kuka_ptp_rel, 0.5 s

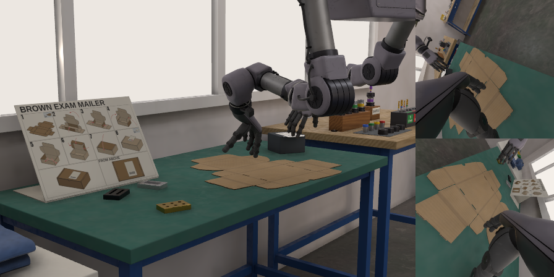R joints 28 4 68 33 -84 -111, 580 -243 920, 38 -13 -92, -18 96 -21, 96, tips 15 -12 123, 26 105 124, 5 106 125, -16 106 122, -40 102 103. L joints -21 -2 124 21 -82 -90, 320 222 921, 31 25 -92, -16 96 21, 96, tips 15 12 123, 26 -105 124, 5 -106 125, -16 -106 122, -40 -102 103. Torso joints 622. Base. Camera -1040 1093 1221, 86 -48 -16, -49 -87 0

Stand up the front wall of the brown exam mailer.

R: PTP_REL {A1 -0.01, A2 0.01, A3 0.25, A4 -0.01, A5 -0.20, A6 0.13}
L: PTP_REL {A1 0.05, A2 0.00, A3 0.13, A4 -0.01, A5 -0.16, A6 0.07}
SET_torso({t1 -44.2})
